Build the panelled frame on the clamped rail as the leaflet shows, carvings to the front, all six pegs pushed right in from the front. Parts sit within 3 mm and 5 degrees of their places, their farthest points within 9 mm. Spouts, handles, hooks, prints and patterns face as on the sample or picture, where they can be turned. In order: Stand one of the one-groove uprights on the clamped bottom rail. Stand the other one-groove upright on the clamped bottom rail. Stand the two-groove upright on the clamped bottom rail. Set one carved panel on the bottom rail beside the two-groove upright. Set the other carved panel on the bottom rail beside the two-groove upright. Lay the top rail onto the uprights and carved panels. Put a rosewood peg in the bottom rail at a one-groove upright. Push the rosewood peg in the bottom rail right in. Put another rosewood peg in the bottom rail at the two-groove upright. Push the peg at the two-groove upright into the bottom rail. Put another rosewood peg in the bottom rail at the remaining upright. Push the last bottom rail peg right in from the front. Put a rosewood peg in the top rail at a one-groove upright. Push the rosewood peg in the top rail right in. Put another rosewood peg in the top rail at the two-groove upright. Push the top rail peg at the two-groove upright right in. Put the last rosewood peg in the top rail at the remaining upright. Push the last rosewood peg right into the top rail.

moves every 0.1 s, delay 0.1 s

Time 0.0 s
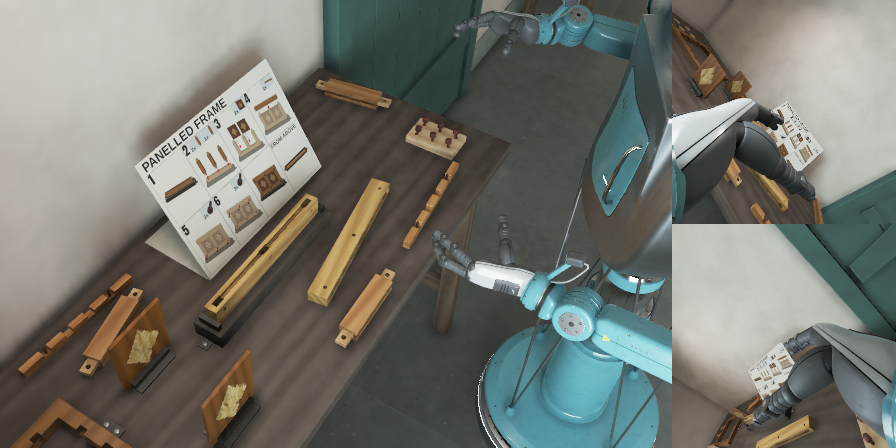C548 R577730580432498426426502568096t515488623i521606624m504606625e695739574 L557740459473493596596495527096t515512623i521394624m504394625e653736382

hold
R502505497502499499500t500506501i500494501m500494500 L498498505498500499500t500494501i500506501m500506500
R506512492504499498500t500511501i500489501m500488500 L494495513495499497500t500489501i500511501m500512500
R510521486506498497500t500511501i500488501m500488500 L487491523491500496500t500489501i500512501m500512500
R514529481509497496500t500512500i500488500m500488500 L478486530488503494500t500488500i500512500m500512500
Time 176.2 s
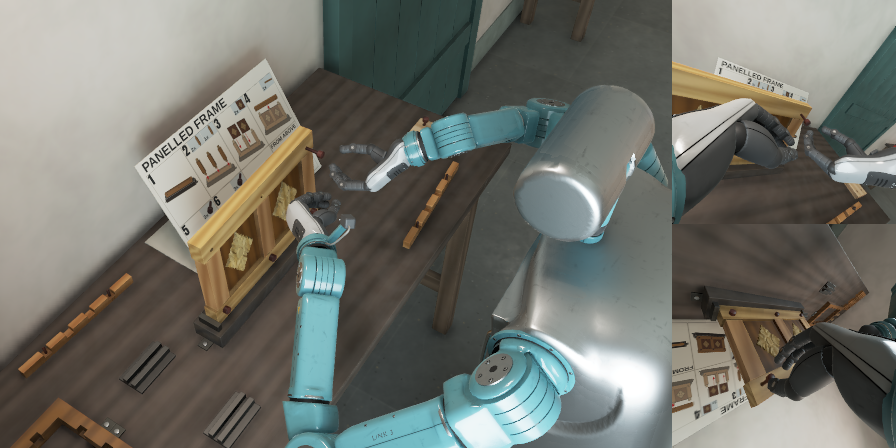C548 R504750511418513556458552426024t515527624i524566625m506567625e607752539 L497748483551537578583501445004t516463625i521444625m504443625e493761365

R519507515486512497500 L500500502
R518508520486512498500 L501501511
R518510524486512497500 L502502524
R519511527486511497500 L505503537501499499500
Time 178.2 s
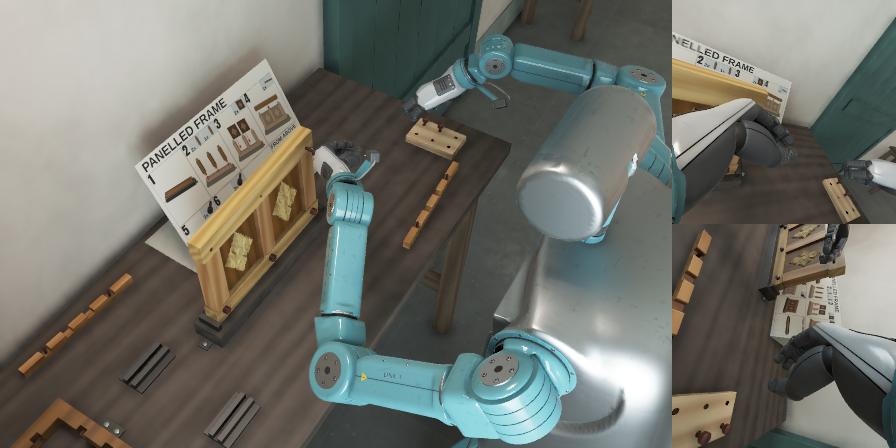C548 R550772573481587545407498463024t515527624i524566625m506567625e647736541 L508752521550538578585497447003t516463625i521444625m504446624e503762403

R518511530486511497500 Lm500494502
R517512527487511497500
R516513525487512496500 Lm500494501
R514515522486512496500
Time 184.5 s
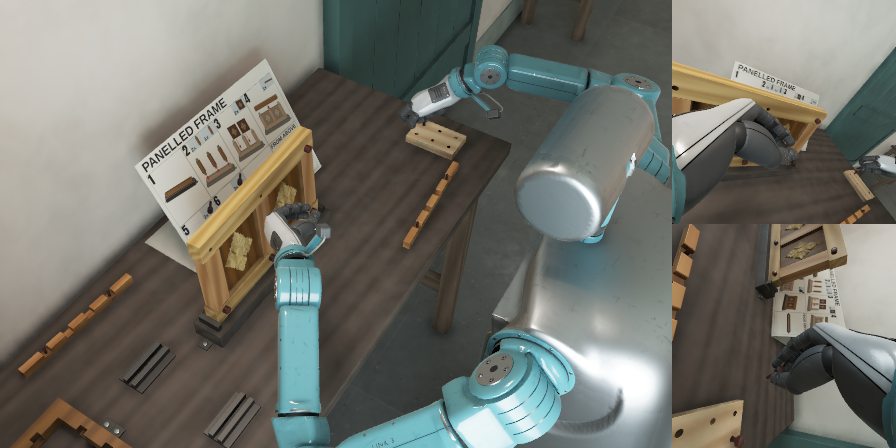C548 R545777569478587544407494465006t516537624i524557625m506558624e646741540 L486748474550538578585497447004t516463625i521444625m504443625e492757356

R474493462515489505500 L478496456
R475493461514489505500 L483497466
R475493461515489504500 L489498476
R475493461515489503500 L494499488
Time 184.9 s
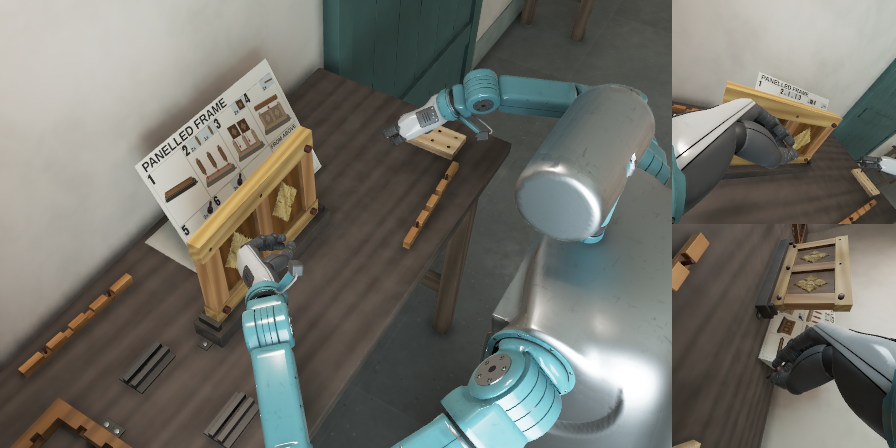C548 R533773553464574557414498449006t516537624i524557625m506558624e641747540 L477747456550538578584497447004t516463625i521444625m504443625e494749339

R475492459515489504500
R476491459515489504500 L500500500
R476490459515489504500
R476490458515489503500
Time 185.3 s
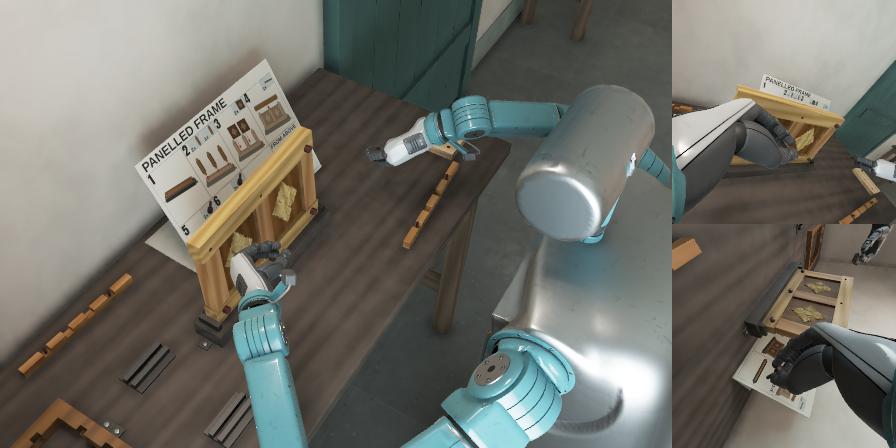C548 R522769537451558565423507436006t516537624i524557625m506558624e630755538 L475746453551538577584497446004t516463625i521444625m504443625e495748336

R476490457515489503500
R476489457515489503500
R476488457516489503500
R475487456516490503500
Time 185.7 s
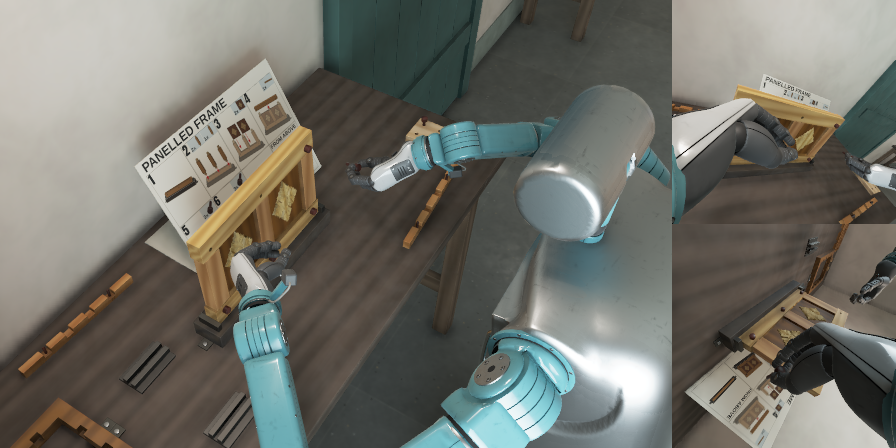C548 R511764519438540567434519428006t516537624i524557625m506558624e615761535 L475746453551538577584497446004t516463625i521444625m504443625e495748336

R475486455515490503500
R475486456515490502500
R474485456516489502500
R472485457516489501500t500514495i498492497
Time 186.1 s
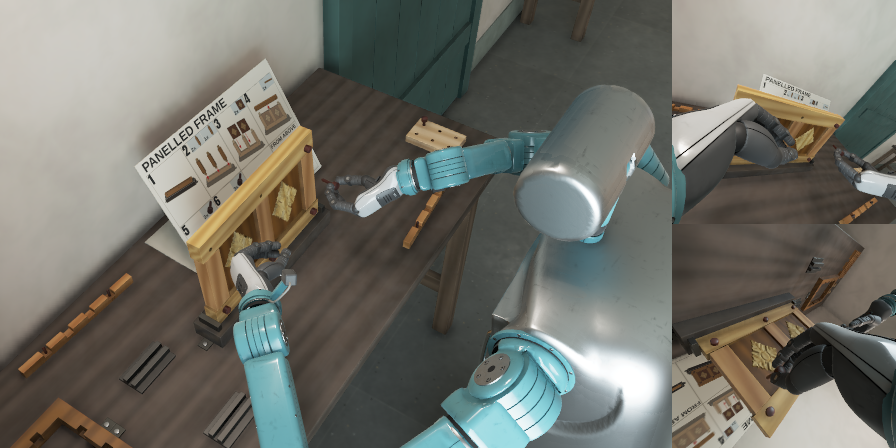C548 R500758500427522565444534425006t516537624i524557625m506558624e597763529 L475746453551538577584497446004t516463625i521444625m504443625e495748336

R471486459516490500500
R469487465516492499500
R468489474514493499500
R472494489510495498500
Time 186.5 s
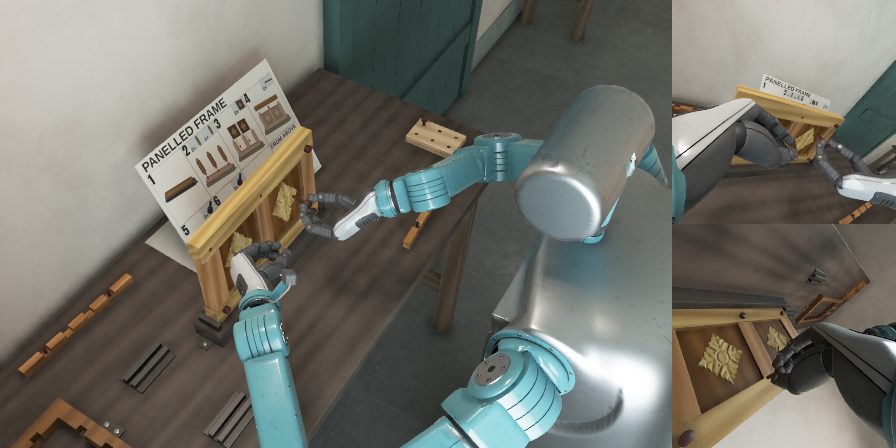C548 R487751483419507558454552428006t515537624i524556625m506558625e579758521 L475746453551538577584497446004t516463625i521444625m504443625e495748336

R479498502505497498500
R489500505
R497500502500499500500
hold
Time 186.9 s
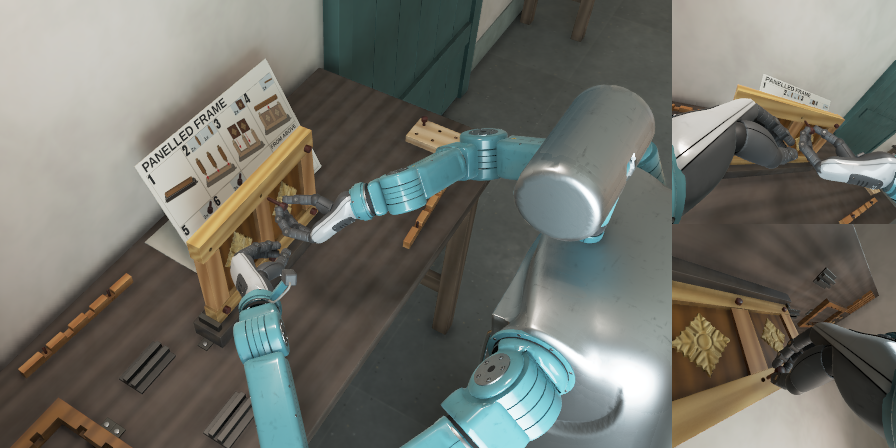C548 R477749481416504554459560432006t515537624i524556625m506559625e573753518 L475746453551538577584497446004t516463625i521444625m504443625e495748336

hold
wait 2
R501500500
hold
R501500500
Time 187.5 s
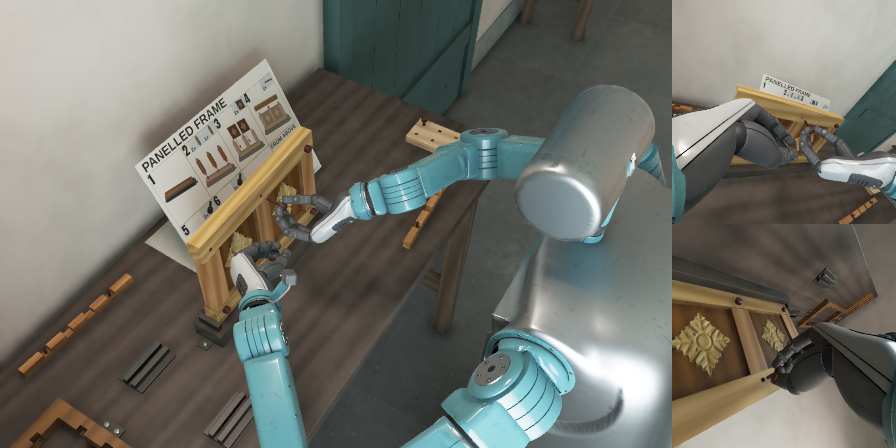C548 R478749481416504554459560431006t515537624i524556625m506559625e573754519 L475746453551538577584497446004t516463625i521444625m504443625e495748336

hold
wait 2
R497500502500499499500
R494499504500497499500
R493499505
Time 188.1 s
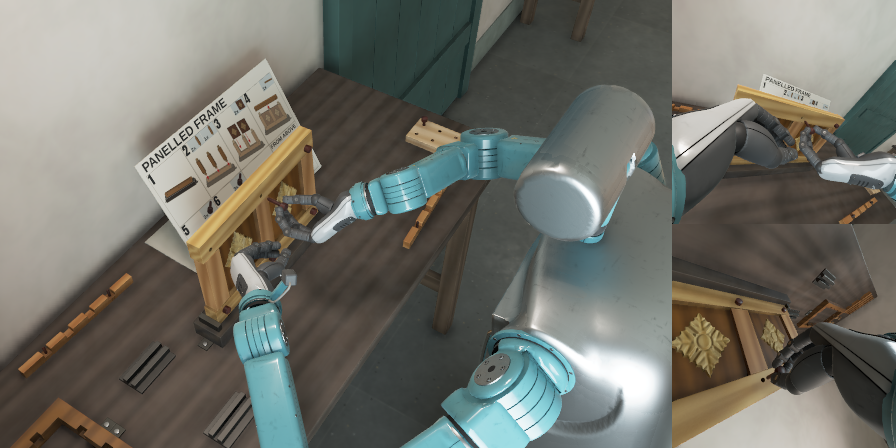C548 R477749481415504553460560431006t515537624i524556625m506559625e573753519 L475746453551538577584497446004t516463625i521444625m504443625e495748336

R494500505499498500500
R495500504
R496500503
R497500502
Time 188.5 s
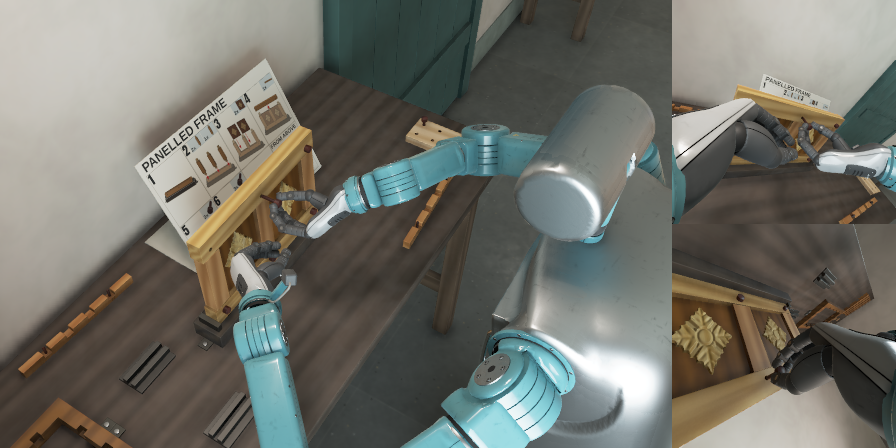C548 R475749483414505551462560430006t515537624i524556625m506559625e573752520 L475746453551538577584497446004t516463625i521444625m504443625e495748336

hold
R498500502
hold
R498501502
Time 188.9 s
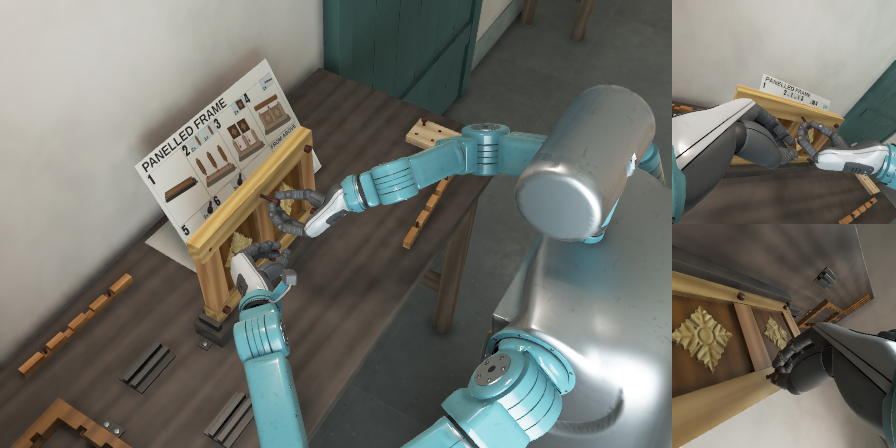C548 R474749484414505550462560429005t515537624i524556625m506558624e573752520 L476746453551538577584497446004t516463625i521444625m504443625e495748336

hold
hold
hold
R499500501t500507498i499496499m500496499
Rt501500500i500499500m500499500
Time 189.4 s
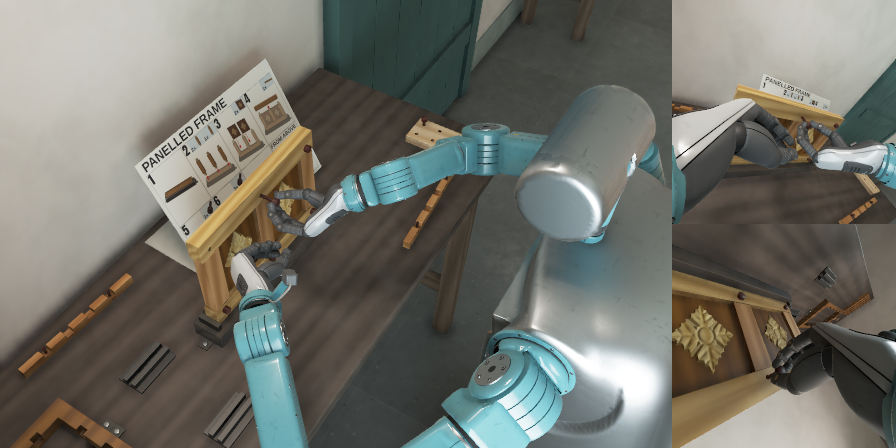C548 R474749484414505550462560429005t515537624i524556625m506558624e573752520 L476746453551538577584497446004t516463625i521444625m504443625e495748336

R500500500t500499500i500501500m500501500
Rt500499500i500502500m500502500
Rt500499500i500503500m500502500
Rt500498500i500503500m500503500
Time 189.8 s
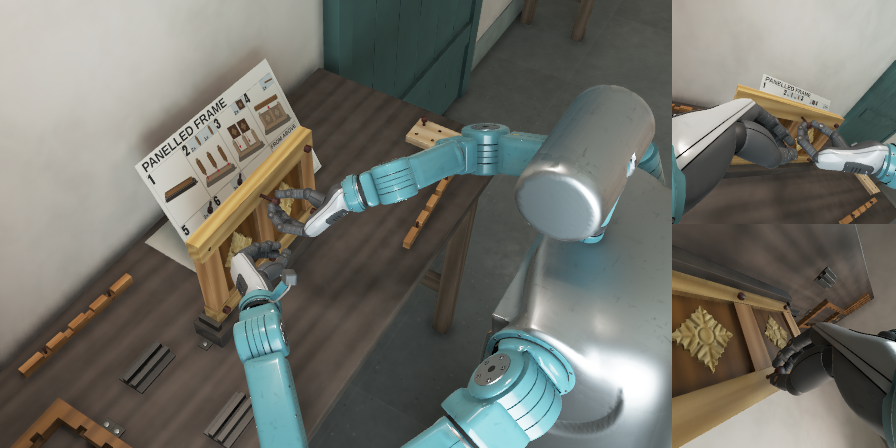C548 R474749484414505550462560429009t515535624i524558625m506560625e573752520 L475746453551538577584497446004t516463625i521444625m504443625e495748336

Rt500493500i500507500m500507500
Rm500506500
Rm500503500
hold
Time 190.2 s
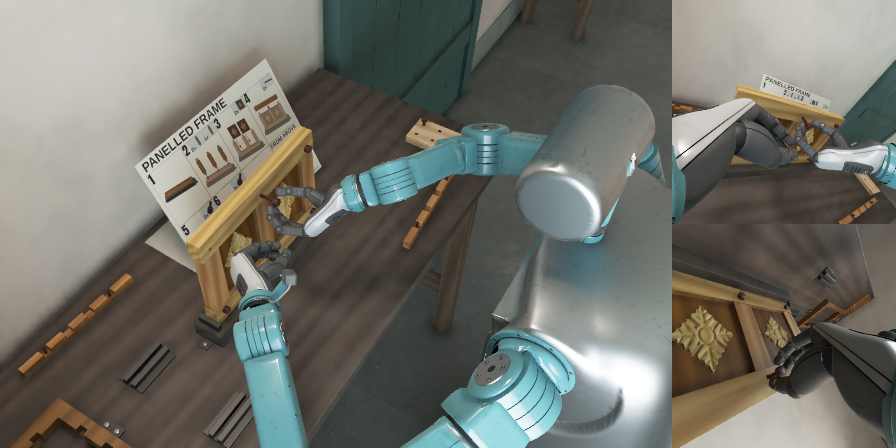C548 R474749484414505551462560429021t515529624i524564625m506566625e573752520 L475746453551538577584497446004t516463625i521444625m504443625e495748336

R501500499i500501500m501499500
R509499495
R517499491499502500500
R521501494495506500500
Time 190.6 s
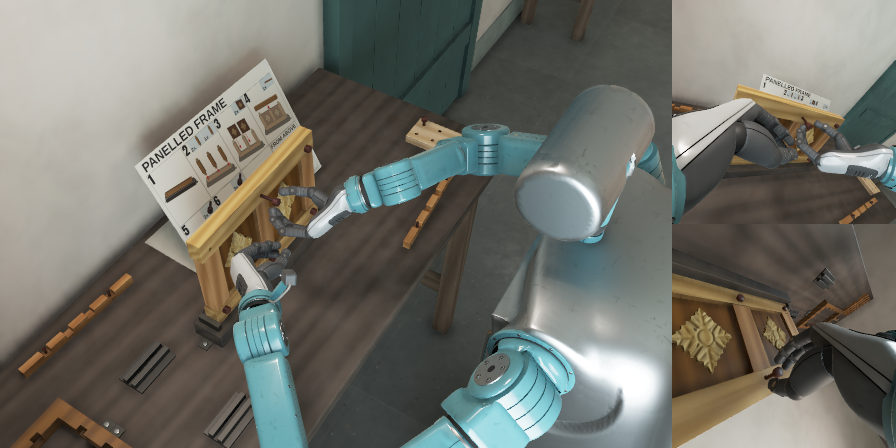C548 R476749483414505551462560429023t515528624i524566625m507566625e574752520 L475746453551538577584497446004t516463625i521444625m504443625e495748336

R522502500490510499500
R524505512487512499500
R525507522486513499500 L501500502
R526509530486513498500 L505501510
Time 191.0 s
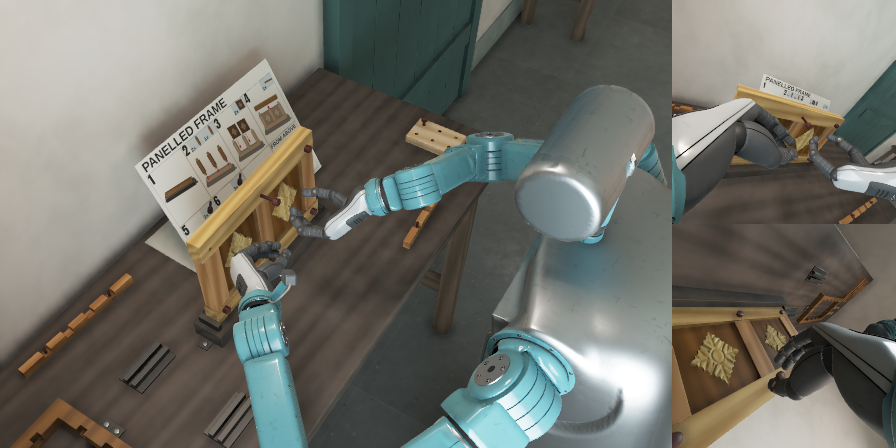C548 R487751485422514561452550427023t515528624i524566625m507566625e577757520 L475746453551538577584497446004t516463625i521444625m504443625e495748336

R527509534486513498500 L511503521499501500500
R527510537486513498500 L516508532
R527510539485513497500 L520511541
R527509540485513497500 L523511546500500499500
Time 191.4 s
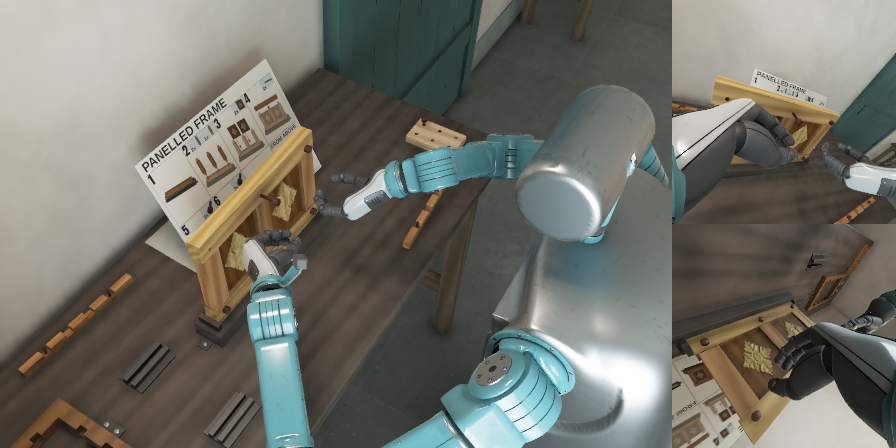C548 R499755500435530570440536429023t515528624i524566625m507566625e588761525 L481749463552538577584496446004t516463625i521444625m504443625e493751343

R527509540485513497500 L525509547
R527509541486512497500 L525505544
R527509542486512498500 L521501540e501511540
R527509543485513498500 L509500529e500504529
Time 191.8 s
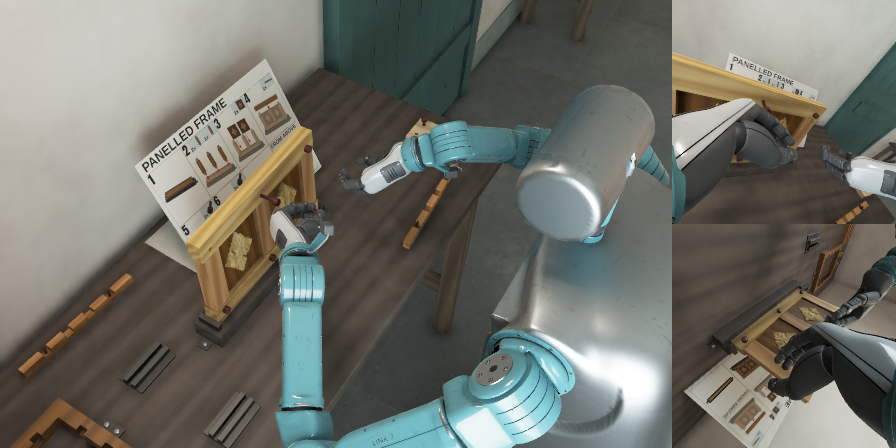C548 R511760517450548572428523434023t515528624i524566625m507566625e602762531 L491752482552538577584495445004t516463625i521444625m504443625e492760362

R526509543485513497500 L497500517e499500517
R526509544485512497500 L492500508e498499507
R526510545485512497500 L493500504501500500500e498498503
R526510546485512497500 L493501502
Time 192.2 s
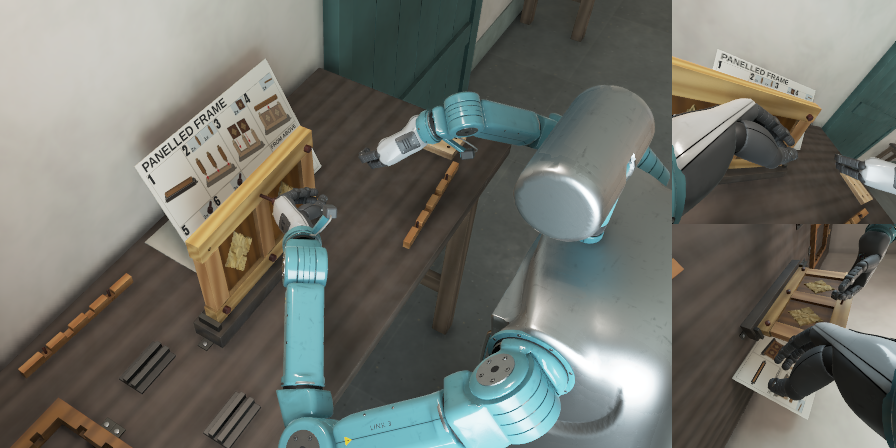C548 R523764535464565567418512444023t515528624i524566625m507566625e618760536 L491752489552538577584495445004t516463625i521444625m504444625e492760371

R525510547486512497500 L490500501
R524512548485512497500 L489501502
R524513549485512497500 L489500503m500496501
R524513550485512497500 L490500503
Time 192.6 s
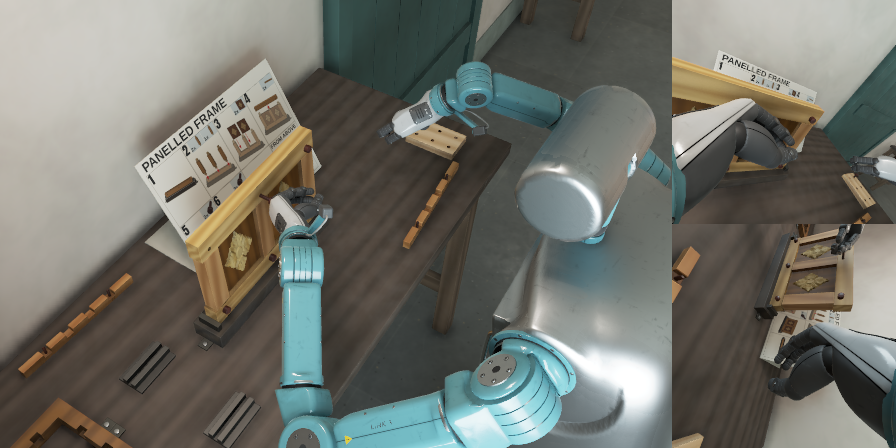C548 R535770555478580555409504458023t515528624i524566625m507566625e631755538 L489752490551537577584496446003t516463625i521444625m504446624e492760371

R523513550485512498500 L491500503m500495501
R522514550485512498500 L493500502m500495502
R521515549485512497500 Lm499495502
R519516547486512497500 Lm499495502
